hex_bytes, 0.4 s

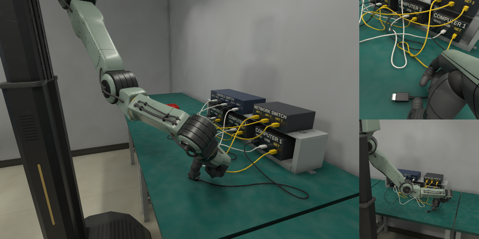R 69 376 587, -26 92 31, 81 3 58, 14, tips 22 33 129, 23 80 130, 8 52 89, -13 49 80. Base. Camera 1211, -1 30 95, 100 2 0

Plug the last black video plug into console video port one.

7ED80C7FA8A880768EDFD800800800800800800800800800800800800800800800
